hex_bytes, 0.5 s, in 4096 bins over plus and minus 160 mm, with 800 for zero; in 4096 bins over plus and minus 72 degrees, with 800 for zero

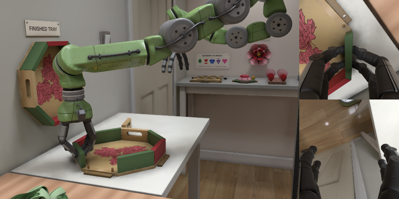R 124 148 1484, 0 100 0, -65 0 -76, 126, tips 18 -74 147, 18 74 147, -18 74 147, -18 -74 147. L -211 309 821, 1 100 1, -91 1 -42, 7, tips 18 10 145, 18 -13 145, -18 -12 146, -18 11 145. Base. Camera 351, 0 20 98, 100 2 0

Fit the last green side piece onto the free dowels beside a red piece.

80080D8008008008000008008008008008008008008008008008008007FE81B794800800800E6C80398A8E98005CC96B8005C0980800A2B977800800800
